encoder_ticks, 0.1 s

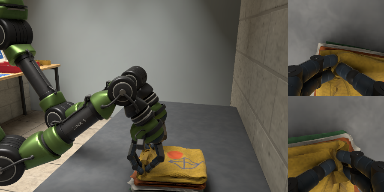R joints -16 30 97 -8 -90 -164, 639 -64 892, -5 5 -100, -100 2 5, 0, tips 0 -9 143, 12 9 145, -12 8 145. L joints -15 30 96 -7 -90 -165, 643 75 891, -5 -5 -100, 100 2 -5, 0, tips 0 8 143, 12 -6 145, -12 -8 145. Torso joints 509. Base. Camera 705 -676 1268, -11 96 -26, 99 12 1
1861,2391,3147,1954,1021,180,0,0,-9,143,12,9,145,-12,8,145,1876,2390,3146,1963,1025,170,0,0,8,143,12,-6,145,-12,-8,145,509,0,0,2048

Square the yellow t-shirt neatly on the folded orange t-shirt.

1861,2392,3148,1954,1019,180,0,0,-7,142,12,6,145,-12,6,144,1876,2391,3147,1962,1023,170,0,0,7,143,12,-4,144,-12,-5,144,509,0,0,2048
